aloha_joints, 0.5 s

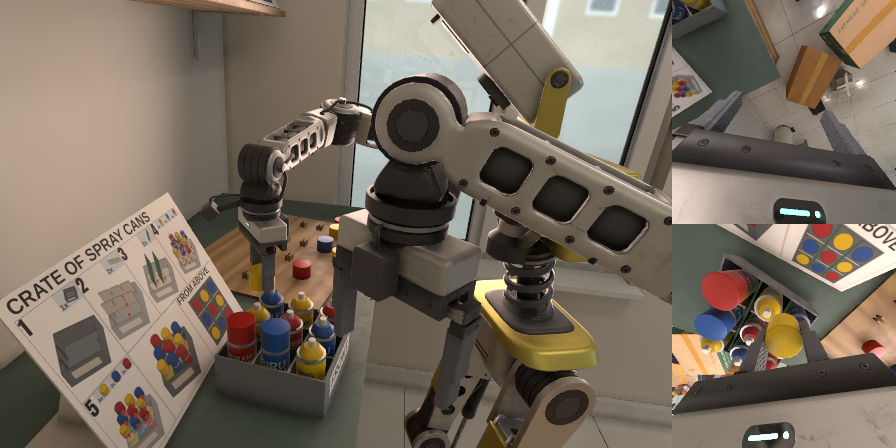R joints 99 7 -102 69 -78 84 39, 503 -3 165, -1 0 -100, 36 -93 0, 42. L joints 121 74 -97 100 -77 111 -118, 386 395 308, 0 0 -100, -57 82 0, 110. Torso joints 468. Base. Camera 496 709 566, -15 -91 -38, -99 14 6
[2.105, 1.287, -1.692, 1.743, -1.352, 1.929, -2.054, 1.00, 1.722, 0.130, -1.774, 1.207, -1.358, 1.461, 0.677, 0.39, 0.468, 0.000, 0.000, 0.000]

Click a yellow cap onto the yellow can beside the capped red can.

[2.105, 1.288, -1.692, 1.742, -1.351, 1.929, -2.055, 1.00, 1.698, 0.016, -1.770, 1.051, -1.360, 1.465, 0.639, 0.30, 0.468, 0.000, 0.000, 0.000]
